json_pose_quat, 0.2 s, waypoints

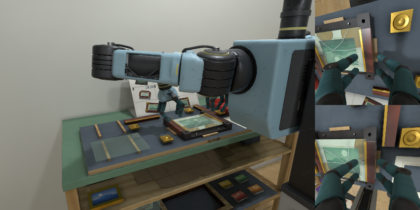R 429 -88 92, 1 26 -96, 0 -96 -26, 41, tips 18 -28 131, 19 28 132, -19 28 131, -19 -28 131. L 434 148 94, -1 -24 -97, 11 96 -24, 41, tips 18 29 131, 19 -29 131, -19 -28 131, -19 28 131. Base. Camera -309 548 416, 87 -38 -31, -41 -91 -2
{"right": {"position": [0.429, -0.088, 0.092], "rotation": [0.133, -0.991, 0.001, -0.004], "gripper": 0.041, "thumb": [0.018, -0.028, 0.131], "index": [0.019, 0.028, 0.132], "middle": [-0.019, 0.028, 0.131], "ring": [-0.019, -0.028, 0.131]}, "left": {"position": [0.434, 0.148, 0.094], "rotation": [0.000, 0.053, 0.991, -0.121], "gripper": 0.041, "thumb": [0.018, 0.029, 0.131], "index": [0.019, -0.029, 0.131], "middle": [-0.019, -0.028, 0.131], "ring": [-0.019, 0.028, 0.131]}, "base": [0.000, 0.000, 0.000]}

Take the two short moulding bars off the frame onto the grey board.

{"right": {"position": [0.421, -0.085, 0.084], "rotation": [0.134, -0.991, 0.000, 0.000], "gripper": 0.040, "middle": [-0.019, 0.029, 0.131], "ring": [-0.019, -0.029, 0.131]}, "left": {"position": [0.419, 0.140, 0.083], "rotation": [-0.003, 0.000, 0.992, -0.130], "middle": [-0.019, -0.029, 0.131], "ring": [-0.019, 0.029, 0.131]}}
